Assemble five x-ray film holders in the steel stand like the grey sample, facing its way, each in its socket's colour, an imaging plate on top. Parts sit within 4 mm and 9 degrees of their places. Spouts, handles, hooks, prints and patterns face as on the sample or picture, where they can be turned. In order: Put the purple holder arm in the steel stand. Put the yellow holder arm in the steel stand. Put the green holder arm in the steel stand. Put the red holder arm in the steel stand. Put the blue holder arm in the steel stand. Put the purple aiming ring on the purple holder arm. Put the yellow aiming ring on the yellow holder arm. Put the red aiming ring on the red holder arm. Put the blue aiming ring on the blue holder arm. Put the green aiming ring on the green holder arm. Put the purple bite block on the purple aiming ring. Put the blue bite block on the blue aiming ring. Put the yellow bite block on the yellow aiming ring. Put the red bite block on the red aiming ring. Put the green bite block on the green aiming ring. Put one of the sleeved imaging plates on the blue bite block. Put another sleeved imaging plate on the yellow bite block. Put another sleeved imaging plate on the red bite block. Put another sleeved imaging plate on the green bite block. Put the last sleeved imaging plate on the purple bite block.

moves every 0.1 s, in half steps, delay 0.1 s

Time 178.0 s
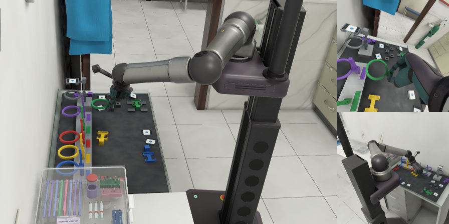C533 R466729608475597504518501598004t515532624i516557625m507545563r490542557l478542551e543644530

R442440431500470502500
R415454437500470502500
R397462441498470502500e470494513
R399470448498472502500e463496516
R413482458498476502500e465502516
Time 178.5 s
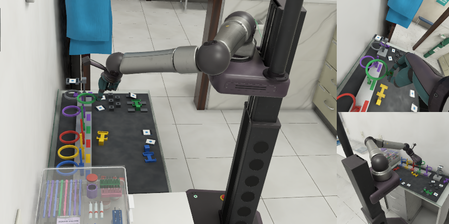C533 R453715594474596498496500600004t515532624i516557625m507545563r489543556l478542551e545637529

R440500470500482502500
R468522484
R489530494
R498522500
R500510502498500502500
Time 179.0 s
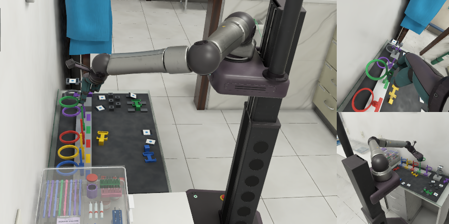C533 R441716587473596495484500599004t515532624i516557625m507545563r489543556l478542551e540639532

hold
hold
hold
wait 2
R502500502503498493500
R500502502504498489500
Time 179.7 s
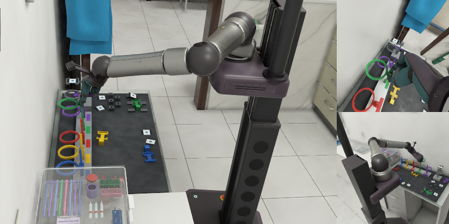C533 R440718587472596495484501599004t515532624i516557625m507545563r489543556l478542551e540640532

R500508502504498489500
R500512502503500493500
R502522502
R504532501
R505548503
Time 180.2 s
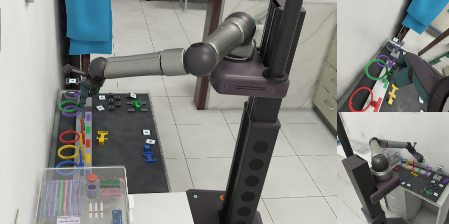C533 R440720587478598497483499599004t515532624i516557625m507545563r489543556l478542551e538641533

R507564503
R507576503
R507576503e499552504
R507568503e501548504
R505556503
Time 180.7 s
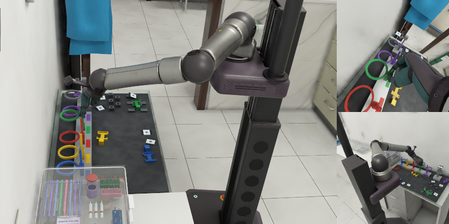C533 R441732587478598497483499599004t515532624i516557625m507545563r489543556l478542551e536648534

R504544501
R504536501
hold
R502516502498500502500
R502510502
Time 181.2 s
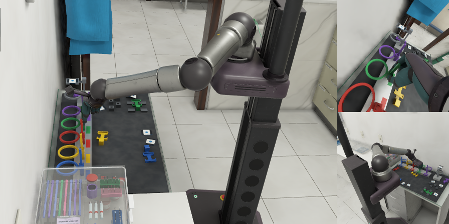C533 R441740587478598497483499599004t515532624i516557625m507545563r489543556l478542551e536654535

hold
hold
R502504502500500498500t501511497i502489496
R502500502t501504499i501496499
R502498502t500499500i500501500
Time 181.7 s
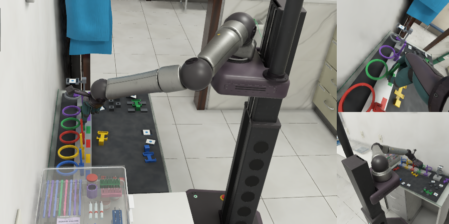C533 R441740587477597497483499599005t515532624i516558625m507545563r489543556l478542551e536654534

Rt500497500i500503500
Rt500495500i499505500
Rt500485500i499517500m500498503r500500503l501498502
Rt500489500i499515500m500499504r500499504l500499502
Rt500494500i500509500m500499507r500498507l501498506
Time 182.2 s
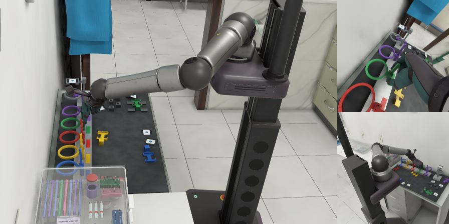C533 R441740587478597497483499599021t515521624i515570626m507544564r490542558l478541552e536654534

Rm500499507r500499504l500499504
R515496503m500500506r500501503
R537492508m499500504r500500502l500500502
R551490526500502500500
R551490556m500500501r500500502l501500502
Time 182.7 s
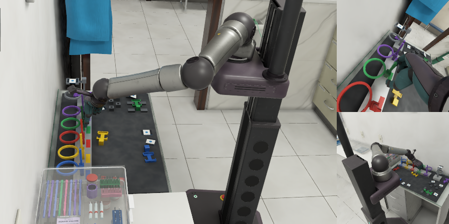C533 R444739588478597496483500599026t515518624i515575626m506543573r490541564l478539557e537652534

R540492590500504498500r500500502e481476508
R530496618500506498500l501500501
R519498633500506498500r500499501
R512500639502506498500
R504500638502506498500
